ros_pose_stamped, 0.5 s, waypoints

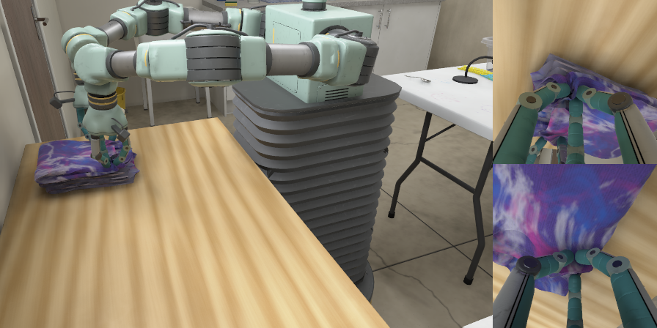R 614 -71 63, 2 15 -99, -8 -98 -15, 21, tips 0 -10 146, 9 4 146, -31 18 149. L 596 68 66, 7 -13 -99, 64 77 -6, 8, tips 0 10 146, 13 -8 149, -10 -4 147. Base. Camera 582 949 509, -31 -82 -49, -93 36 0
right_pose: {position: {x: 0.6138, y: -0.0706, z: 0.0632}, orientation: {x: -0.996, y: 0.042, z: -0.005, w: 0.077}}
right_gripper: {position: 0.0212}
right_thumb: {thumb_x: 0.0000, thumb_y: -0.0103, thumb_z: 0.1463}
right_index: {index_x: 0.0085, index_y: 0.0043, index_z: 0.1460}
right_middle: {middle_x: -0.0311, middle_y: 0.0180, middle_z: 0.1492}
left_pose: {position: {x: 0.5955, y: 0.0678, z: 0.0656}, orientation: {x: 0.339, y: 0.938, z: -0.051, w: 0.057}}
left_gripper: {position: 0.0078}
left_thumb: {thumb_x: 0.0000, thumb_y: 0.0098, thumb_z: 0.1465}
left_index: {index_x: 0.0130, index_y: -0.0076, index_z: 0.1492}
left_middle: {middle_x: -0.0100, middle_y: -0.0041, middle_z: 0.1472}
base: {forward: 0.0000, left: 0.0000, turn_left: 0.000}

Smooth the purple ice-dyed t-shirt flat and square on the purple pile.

right_pose: {position: {x: 0.6143, y: -0.0704, z: 0.0620}, orientation: {x: -0.996, y: 0.042, z: -0.005, w: 0.077}}
right_gripper: {position: 0.0111}
right_thumb: {thumb_x: 0.0000, thumb_y: -0.0101, thumb_z: 0.1462}
right_index: {index_x: 0.0087, index_y: 0.0045, index_z: 0.1461}
right_middle: {middle_x: -0.0170, middle_y: 0.0098, middle_z: 0.1491}
left_pose: {position: {x: 0.5961, y: 0.0679, z: 0.0637}, orientation: {x: 0.339, y: 0.938, z: -0.051, w: 0.057}}
left_gripper: {position: 0.0001}
left_thumb: {thumb_x: 0.0000, thumb_y: 0.0101, thumb_z: 0.1467}
left_index: {index_x: 0.0073, index_y: -0.0044, index_z: 0.1472}
left_middle: {middle_x: -0.0087, middle_y: -0.0046, middle_z: 0.1469}
base: {forward: 0.0000, left: -0.0001, turn_left: 0.000}
